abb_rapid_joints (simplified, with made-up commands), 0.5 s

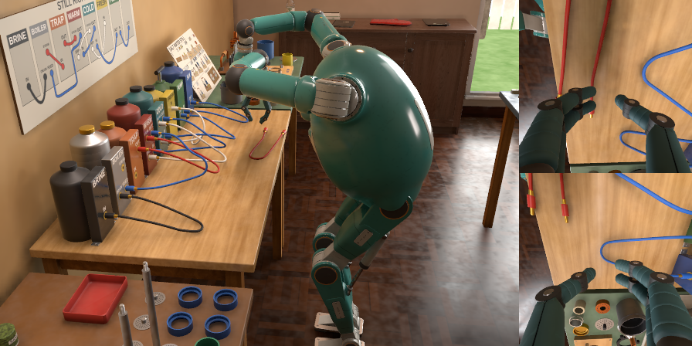R joints 99 98 -69 111 100 -87 31, 462 -377 161, 5 -3 -100, 99 12 5, 27, tips 0 -23 145, 12 21 146, -12 22 146. L joints 119 5 -77 76 87 -85 -80, 383 -216 87, 6 -4 -100, 100 7 6, 26, tips 0 22 146, 12 -21 147, -12 -21 147. Torso joints 406. Base. Camera 6 1658 821, 17 -87 -45, -98 -18 -2
T_ROB_R: MoveAbsJ [98.8,97.6,-68.8,111.3,99.6,-86.8,31.0], v10, fine, tool0;
T_ROB_R: g_MoveTo 27.0;
T_ROB_R: Set_thumb [0.0,-22.6,145.4];
T_ROB_R: Set_index [11.5,21.4,146.2];
T_ROB_R: Set_middle [-11.5,21.8,146.2];
T_ROB_L: MoveAbsJ [119.0,4.5,-76.8,75.9,87.5,-85.2,-79.6], v10, fine, tool0;
T_ROB_L: g_MoveTo 26.3;
T_ROB_L: Set_thumb [0.0,22.3,145.7];
T_ROB_L: Set_index [11.5,-21.1,146.7];
T_ROB_L: Set_middle [-11.5,-21.2,146.5];
Set_torso [405.6];
Set_base [0.0,0.0,0.0];

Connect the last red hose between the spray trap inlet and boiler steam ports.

T_ROB_R: MoveAbsJ [98.8,97.4,-68.8,111.3,99.6,-86.9,31.2], v150, fine, tool0;
T_ROB_R: Set_thumb [0.0,-23.2,145.0];
T_ROB_R: Set_index [11.5,21.2,146.2];
T_ROB_R: Set_middle [-11.5,21.7,146.2];
T_ROB_L: MoveAbsJ [118.9,4.7,-76.7,76.1,87.4,-85.2,-79.6], v150, fine, tool0;
T_ROB_L: Set_thumb [0.0,22.3,145.8];
T_ROB_L: Set_index [11.5,-21.9,146.4];
T_ROB_L: Set_middle [-11.5,-21.8,146.2];
Set_base [-8.6,-54.3,-1.3];
